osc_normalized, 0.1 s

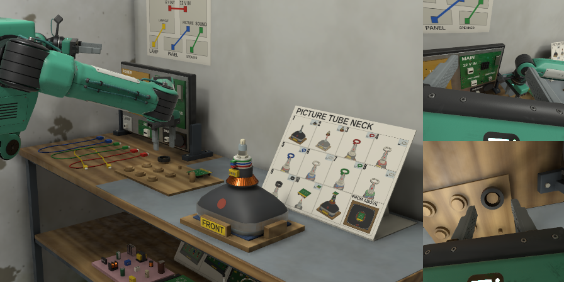R 673 26 72, 1 0 -100, 100 -2 1, 56. L 556 261 397, 85 -52 -10, -52 -85 -2, 110. Base. Camera -538 -1754 637, 61 76 -25, 78 -62 0

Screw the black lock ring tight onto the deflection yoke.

[0.000, 0.000, 0.000, 0.000, 0.000, 0.000, -0.02, 0.000, 0.000, 0.000, 0.000, 0.000, 0.000, -1.00, 0.000, 0.000, 0.000]
